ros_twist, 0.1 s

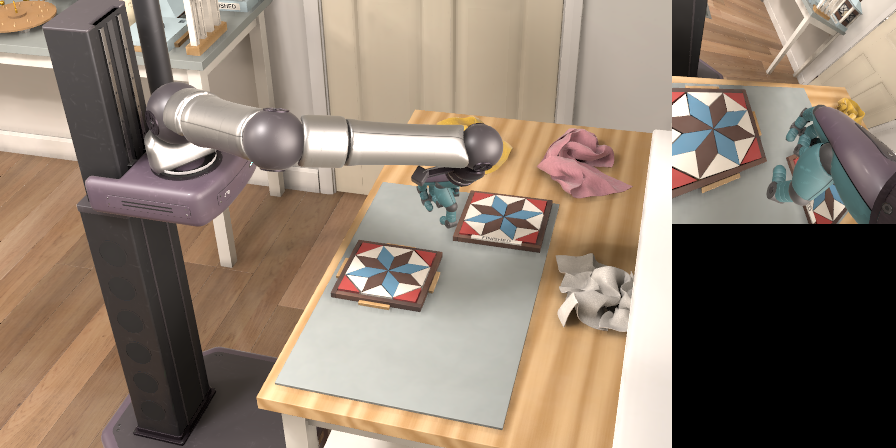R 545 57 119, 0 0 -100, -71 71 0, 22, tips 17 21 107, 17 72 108, 6 44 74, -10 40 66, -22 39 60. Base. Camera 891 -1338 1123, -30 76 -57, 94 32 -7

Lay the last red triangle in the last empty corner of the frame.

finished: true
